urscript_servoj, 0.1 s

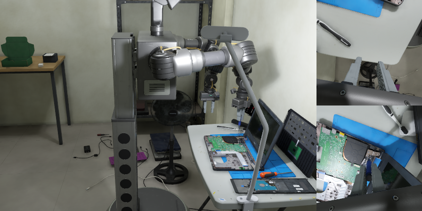R joints 96 -12 -122 76 -59 14 56, 514 40 139, 0 0 -100, 83 56 0, 11. L joints 87 31 -114 128 -71 -18 97, 373 215 115, 0 0 -100, -100 -4 0, 33. Torso joints 724. Base. Camera 0 -1473 803, 4 93 -36, 100 -4 1
servoj([1.6831, -0.2095, -2.1376, 1.3238, -1.0223, 0.2401, 0.9775]) # right
rq_move(229) # right
servoj([1.5123, 0.5464, -1.9839, 2.2389, -1.2468, -0.3092, 1.6939]) # left
rq_move(178) # left
set_torso([0.724])
set_base([0.000, 0.000, 0.0000])

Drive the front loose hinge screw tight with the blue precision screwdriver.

servoj([1.6803, -0.2177, -2.1487, 1.3374, -1.0126, 0.2217, 0.4922]) # right
rq_move(254) # right
servoj([1.5019, 0.5453, -1.9867, 2.2289, -1.2425, -0.3182, 1.6849]) # left
set_torso([0.729])
set_base([0.000, 0.000, 0.0002])
